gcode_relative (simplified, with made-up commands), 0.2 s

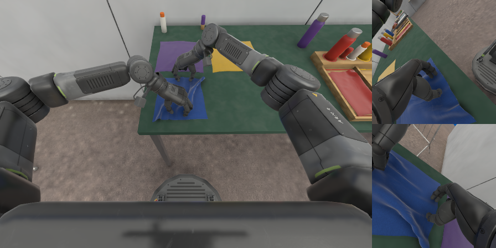R 606 8 822, 0 2 -100, 11 99 2, 39, tips 15 20 124, 24 74 125, 6 74 125, -9 40 66, -21 39 60. L 417 32 823, 0 -2 -100, 11 99 -2, 39, tips 15 -20 125, 24 -74 125, 6 -74 126, -10 -40 66, -21 -39 59. Base. Head 0 57. Camera 103 1 1314, 47 0 -89, 0 -100 0

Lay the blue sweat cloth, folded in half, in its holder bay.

T1 G91 G1 X0.3 Y0.4 Z-5.5 A0.0 B0.0 C0.0 S39.9
T2 G91 G1 X0.5 Y0.6 Z-4.8 A0.0 B0.0 C0.0 S39.8
